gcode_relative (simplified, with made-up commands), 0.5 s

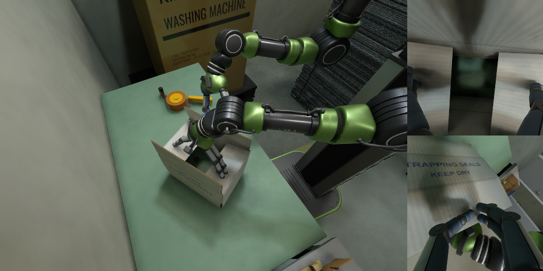R 540 -163 1070, 16 77 -62, -78 49 40, 3, tips 0 -10 145, 12 10 147, -12 11 146. L 648 -91 981, 25 19 -95, 56 -83 -2, 126, tips 0 100 129, 12 -101 129, -12 -100 130. Base. Camera 700 182 1553, -16 -53 -84, -93 36 -5

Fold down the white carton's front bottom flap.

T1 G91 G1 X30.6 Y3.6 Z-24.9 A0.0 B0.0 C0.0 S7.4
T1 M100 (thumb) 0.0 -1.2 -0.2
T2 M100 (thumb) 0.0 1.5 -1.7
T2 M100 (middle) 0.0 -1.1 -0.9
